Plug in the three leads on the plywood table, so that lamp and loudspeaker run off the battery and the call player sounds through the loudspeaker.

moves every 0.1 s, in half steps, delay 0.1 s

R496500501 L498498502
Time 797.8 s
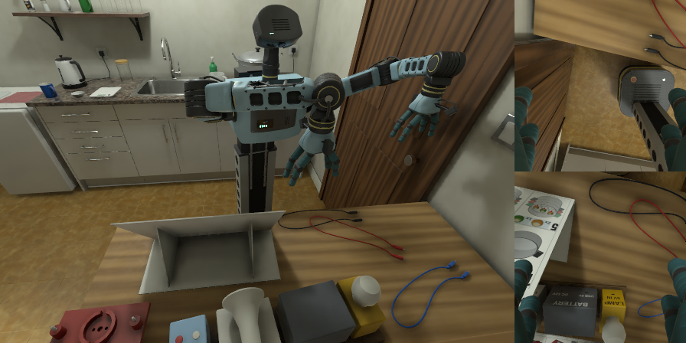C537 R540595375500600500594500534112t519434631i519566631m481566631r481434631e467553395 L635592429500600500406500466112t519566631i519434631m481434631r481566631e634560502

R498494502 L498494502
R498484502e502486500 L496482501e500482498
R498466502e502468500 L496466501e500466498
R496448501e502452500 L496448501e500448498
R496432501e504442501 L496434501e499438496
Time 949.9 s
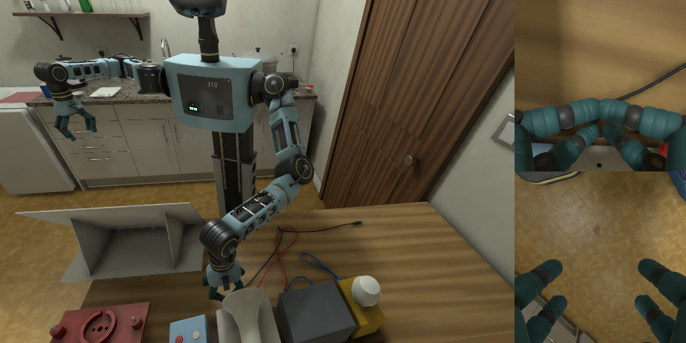C537 R329609450499600500452500412064t519460631i519540631m481540631r481461631e356565521 L483662326501600496596501529000t519505610i519494610m481492631r481510632e531605388

hold
L502500502500502500500t500499498i500504497m500499499r500500499
L502502502502506500500t500514499i500486499m500490483r500508483
L501504504506512501500t500514499m500486481r500513480
L503508508510520501500t500513500
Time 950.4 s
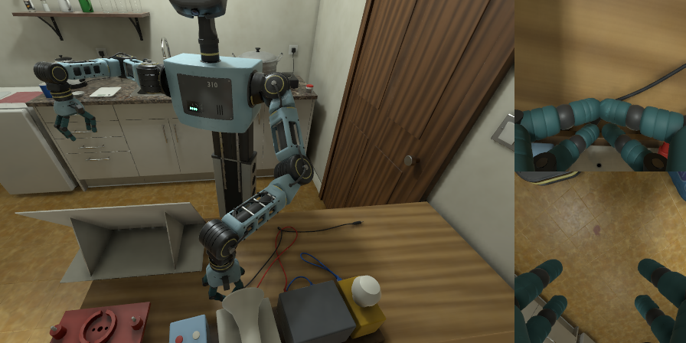C537 R329609450499600500452500412064t519460631i519540631m481540631r481461631e356565521 L483662326501600496596500529000t519507609i519493610m481491629r481510630e531605388

L505512511514530502500m500494488r500506487
L504516515518536502500
L504516515518540502500
L504514513516534502500
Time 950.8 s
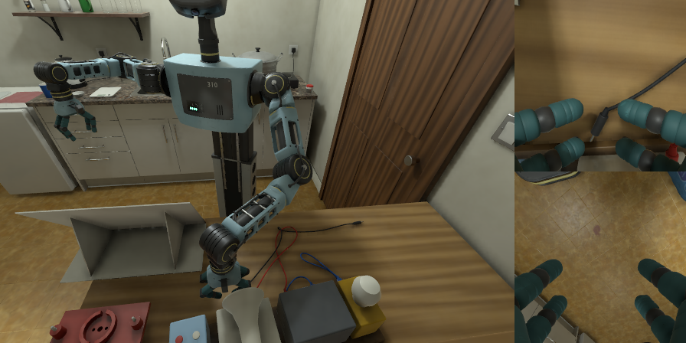C537 R329609450499600500452500412064t519460631i519540631m481540631r481461631e356565521 L483663327500600503599499516024t519520609i519480609m481480611r481520611e529604387

L503510510512526502500
L503506506508516501500
hold
hold
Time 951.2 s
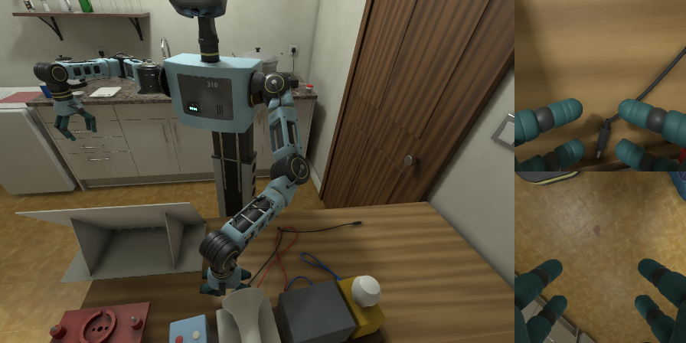C537 R329609450499600500452500412064t519460631i519540631m481540631r481461631e356565522 L483665329500599510600500500024t519520609i519480609m481480609r481520609e527603386

hold
hold
L502506502
L504516503
L504530503
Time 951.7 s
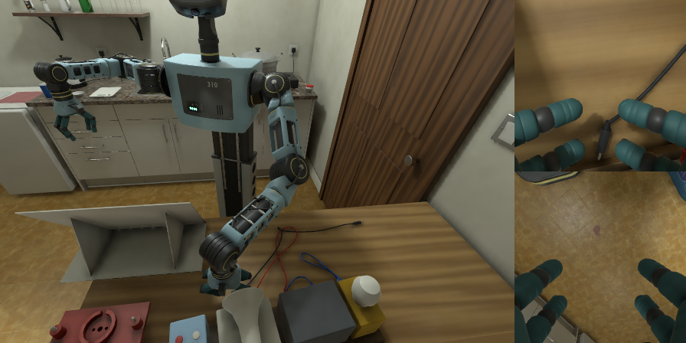C537 R329609450499600500452500412064t519460631i519540631m481540631r481461631e356565522 L483666329500599511600500499024t519520609i519480609m481480609r481520609e527603386

L506542503
L504546503
L504544503
L504534503
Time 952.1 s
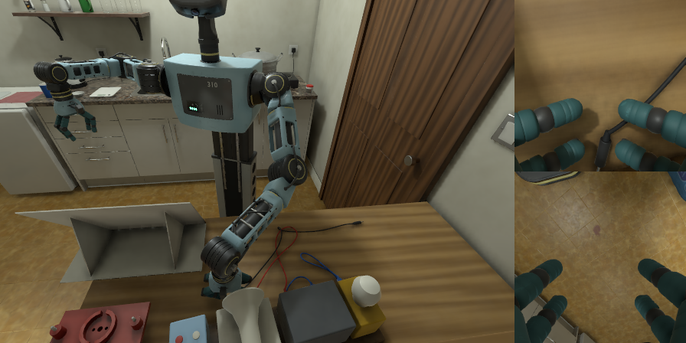C537 R329609450499600500452500412064t519460631i519540631m481540631r481461631e356565521 L484671329500599511600500499024t519520609i519480609m481480609r481520609e525604386

L504522503
hold
hold
hold
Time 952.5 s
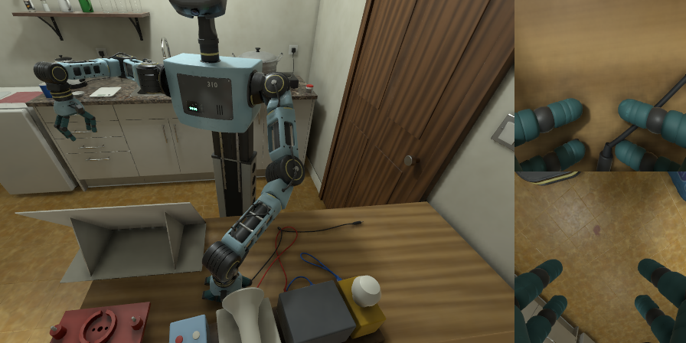C537 R329609451499600500452500412064t519460631i519540631m481540631r481461631e356565522 L484675329500599511600500499024t519520609i519480609m481480609r481520609e524605387

hold
Lt500495500i500505500m500504501r500496501
hold
Lt500495500i500505500m500504501r500496501
Lt500495500i500505500m500504501r500496501
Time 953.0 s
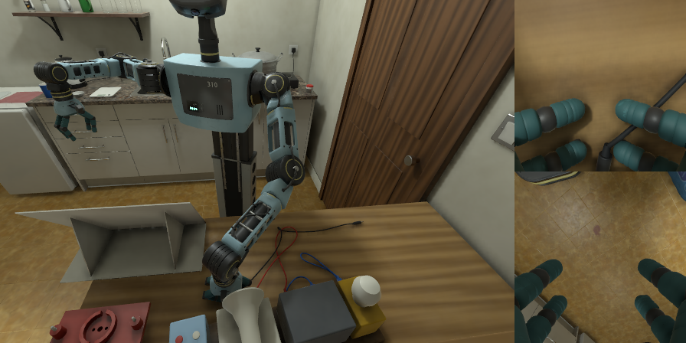C537 R329609451499600500452500412064t519460631i519540631m481540631r481461631e356565521 L484675329500599511600500499018t519517609i519482609m481483608r481517608e524605387

Lt500495500i500505500m500504501r500496501
Lt500495500i500505500m500504501r500496501
Lt500495500i500505500m500504501r500496501
Lt500495500i500505500m500504501r500496501
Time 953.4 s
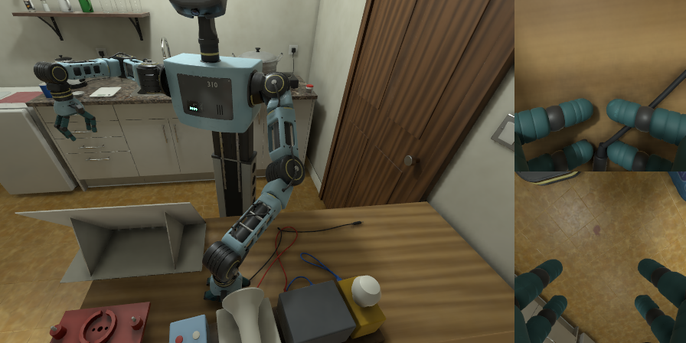C537 R329609450499600500452500412064t519460631i519540631m481540631r481461631e356565521 L484675329500599511600500499007t519511609i519488609m481487608r481513608e524605387

Lt500495500i500505500m500504501r500496501
Lt500495500i500505500m500504501r500496501
Lt500495500i500505500m500499501r500501501
Lt500494499i500506499
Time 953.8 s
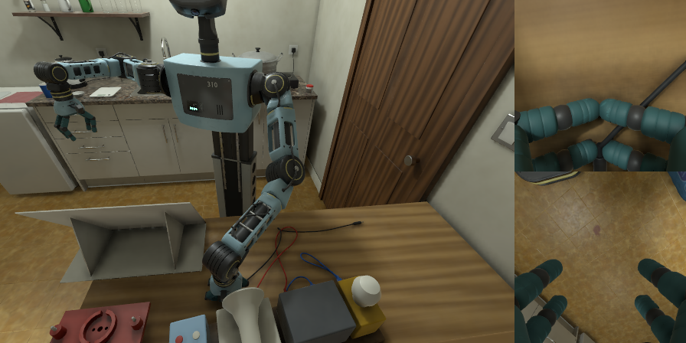C537 R329609451499600500452500412064t519460631i519540631m481540631r481461631e356565521 L484675329500599511600500499000t519506610i519492610m481491609r481510609e524605387

Lt500495499i500507499r500501500
Lt500498498i500503497m500501500r500499500
Lt500496496i500506495m500504499r500496499
Lt500494494i500509492m500506497r500494497
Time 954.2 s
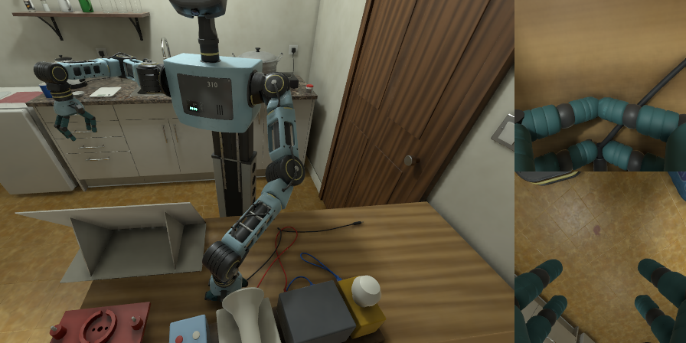C537 R329609450499600500452500412064t519460631i519540631m481540631r481461631e356565521 L484675329500599511600500499000t519505611i519493612m481490608r481510608e524605387

Lm500507496r500493496
hold
L502498502
L502488502m500506497r500494497
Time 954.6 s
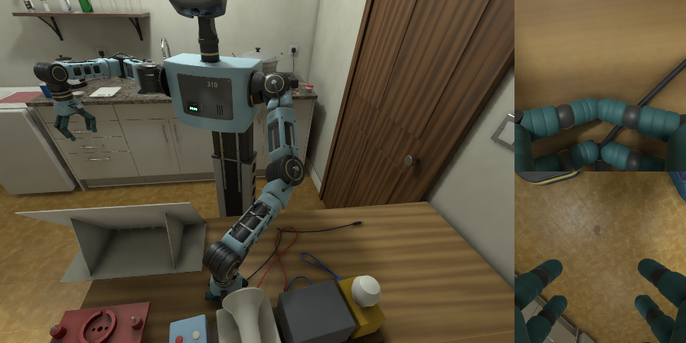C537 R329609450499600500452500412064t519460631i519540631m481540631r481461631e356565521 L484675329500599511600500499000t519504610i519493611m481492608r481508608e524605387

L504474503
L504464501
L502462500t500496497i500507495m500504498r500497498
L502468502
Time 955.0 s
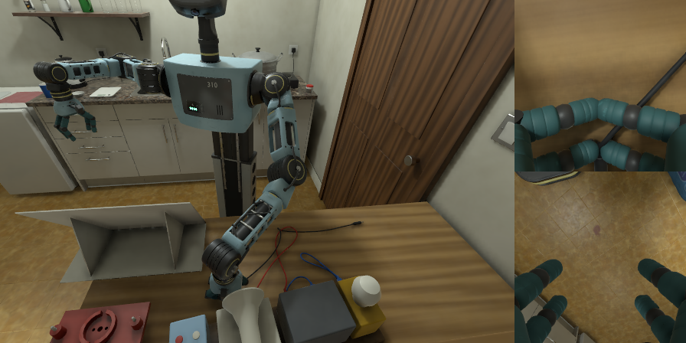C537 R329609450499600500452500412064t519460631i519540631m481540631r481461631e356565521 L484672329500599511600500499000t519504610i519493611m481492609r481508608e525605387

hold
hold
Lr500496498
hold
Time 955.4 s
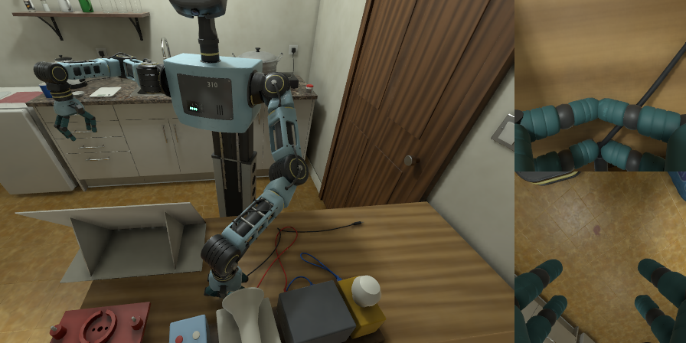C537 R329609450499600500452500412064t519460631i519540631m481540631r481461631e356565521 L484669330500599511600500499000t519504610i519493611m481492609r481509609e526604386

hold
L502496500500494500500
L502494500498488502500
L500488500494478501500
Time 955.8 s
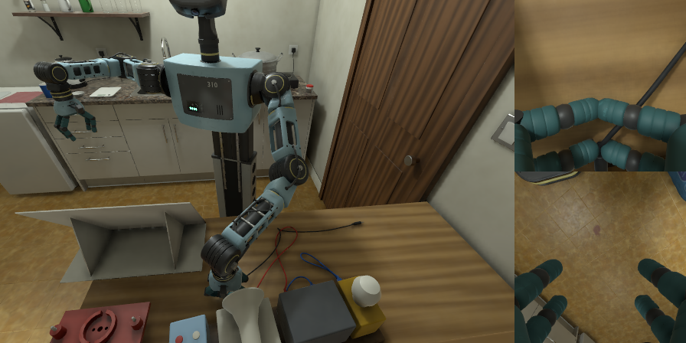C537 R329609450499600500452500412064t519460631i519540631m481540631r481461631e356565521 L484669329500599511600500500000t519504610i519493611m481491609r481509609e526604386

L500486500490472501500
L498484500490472501500
L498488502492476501500
L500492502496484499500
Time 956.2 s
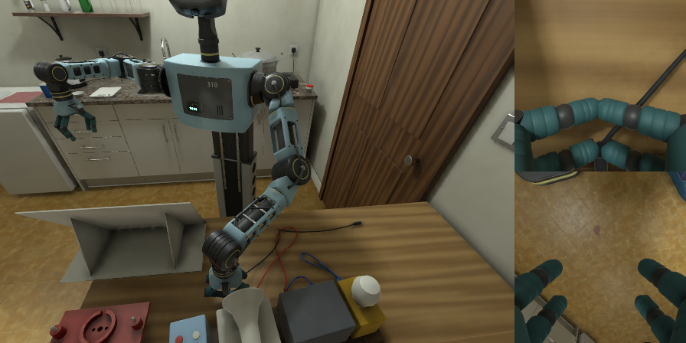C537 R329609450499600500452500412064t519460631i519540631m481540631r481461631e356565522 L483667329499600507599500514000t519504610i519493611m481491609r481509609e529605387

hold
hold
hold
L502498500
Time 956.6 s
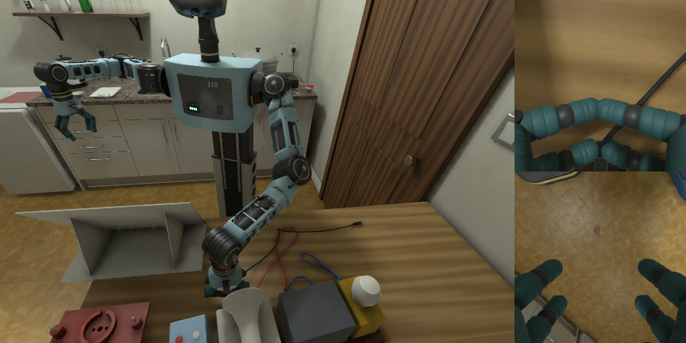C537 R329609450499600500452500412064t519460631i519540631m481540631r481461631e356565521 L483666329499600505598500519000t519504610i519493611m481491609r481509609e529605388

hold
hold
L503498494
L506498489
hold
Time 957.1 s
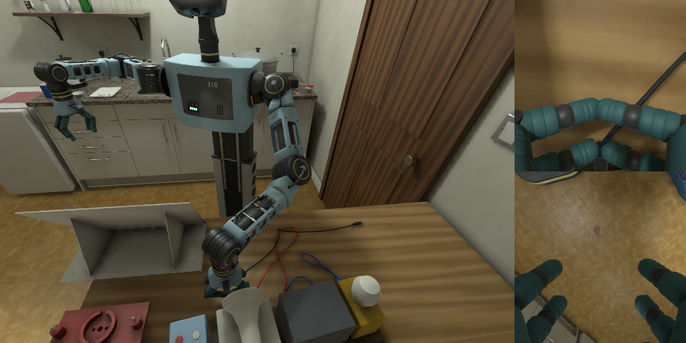C537 R329609450499600500452500412064t519460631i519540631m481540631r481461631e356565521 L483666329499600505598500519000t519504610i519493611m481491609r481509609e529605388

hold
hold
L502498500
hold
hold
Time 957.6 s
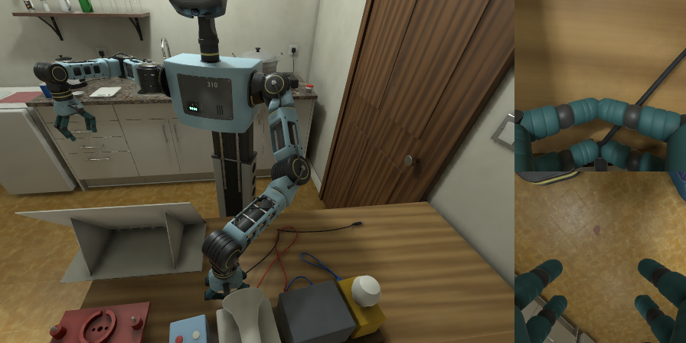C537 R329609450499600500452500412064t519460631i519540631m481540631r481461631e356565521 L484666327499600505598500519000t519504610i519493611m481491609r481509609e528605387

hold
L502500498
L503500496
L505500493
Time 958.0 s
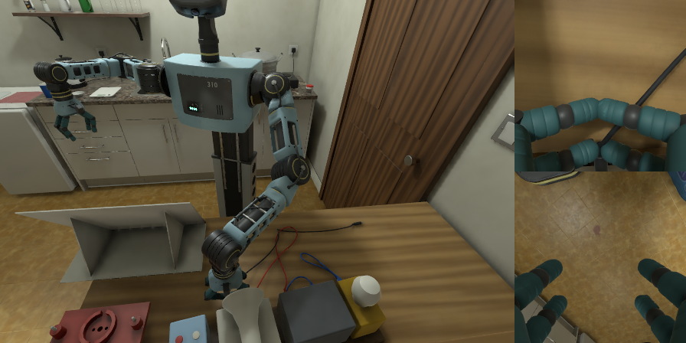C537 R329609450499600500452500412064t519460631i519540631m481540631r481461631e356565521 L484666327499600505598500519000t519504610i519493611m481492609r481509609e528604387

L506500489
L506498487
L506496485
L506496487
